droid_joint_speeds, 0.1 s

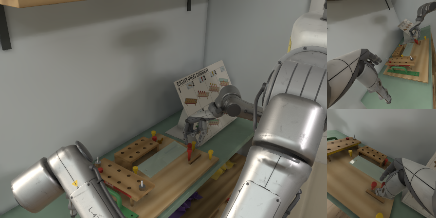R joints -11 24 -17 128 18 -68 32, 455 -235 87, 0 31 -95, 100 0 0, 15, tips 15 29 134, 16 73 136, 7 47 80, -11 44 71. L joints 5 45 3 118 85 -69 -31, 533 311 219, 12 -34 -93, -55 76 -34, 104, tips 9 10 133, 25 -112 135, 7 -113 135, -11 -113 131. Torso joints 901. Camera 44 778 759, 42 -79 -44, -88 -48 2

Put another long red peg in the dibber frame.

[0.00, -0.07, -0.07, -0.05, -0.10, 0.04, 0.00, 0.86, 0.000, 0.000, 0.000, 0.000, 0.000, 0.000, 0.000, 0.000, 0.000, 0.000, 0.000, 0.000, 0.00, 0.00, 0.00, 0.00, 0.00, 0.00, 0.00, 0.00, 0.000, 0.000, 0.000, 0.000, 0.000, 0.000, 0.000, 0.000, 0.000, 0.000, 0.000, 0.000, 0.000]
